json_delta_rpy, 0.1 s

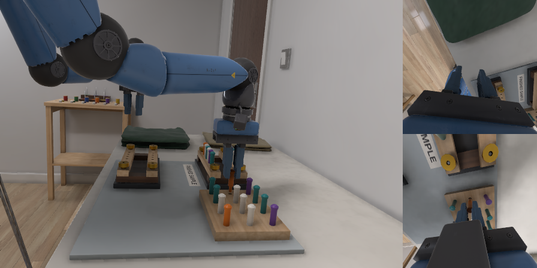R 586 -83 862, 0 0 -100, 96 -28 0, 14. L 464 431 938, 0 0 -100, 68 -73 0, 38. Base. Camera 232 -641 1067, 43 89 -18, 90 -42 7

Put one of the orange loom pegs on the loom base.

{"right": {"position": {"x": -5.4, "y": 8.4, "z": 9.2}, "grip": 0.00}}
